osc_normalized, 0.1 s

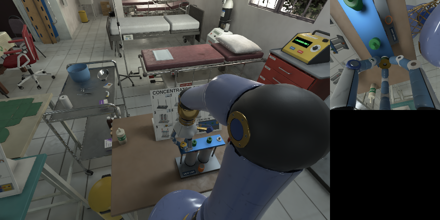R 374 -31 197, -1 0 -100, -60 80 1, 24, tips 0 -20 146, 17 10 146, -17 10 146. Base. Camera 20 133 761, 71 -16 -69, -23 -97 0

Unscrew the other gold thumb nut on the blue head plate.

[0.003, -0.001, 0.001, 0.000, 0.001, 0.291, 0.87, 0.000, -0.012, 0.005, 0.022, 0.017, 0.012, -0.021, 0.012, 0.014, 0.000, 0.000, 0.000]
